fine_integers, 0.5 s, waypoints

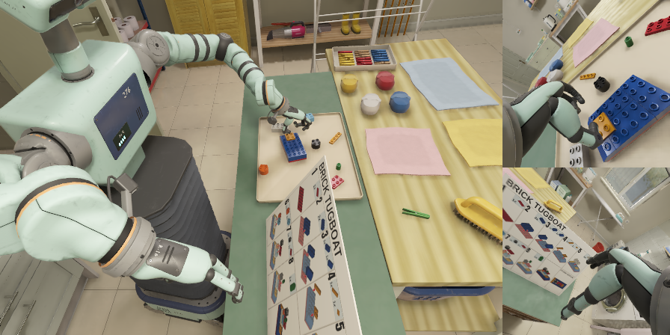R 428 -361 353, 0 0 -100, 100 0 0, 81, tips 13 -10 103, 18 89 104, 3 90 105. L 482 306 46, 0 0 -100, -93 -38 0, 27, tips 13 -12 91, 13 -66 92, 5 -37 62. Base. Camera 570 -484 748, -23 64 -74, 97 22 -11
42847,-36130,35296,-22190,-22185,36,8060,1260,-1033,10330,1784,8897,10428,338,8962,10528,48169,30581,4593,26040,-17485,17,2665,1338,-1198,9070,1313,-6568,9165,536,-3678,6196,0,0,0

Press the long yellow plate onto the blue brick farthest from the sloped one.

42907,-36169,35226,-22177,-22170,57,8060,1258,-1031,10331,1784,8896,10429,337,8961,10529,50588,30923,5059,24594,-19455,-18,1888,1339,-1714,9066,1419,-6015,9167,537,-3679,6207,4,7,5
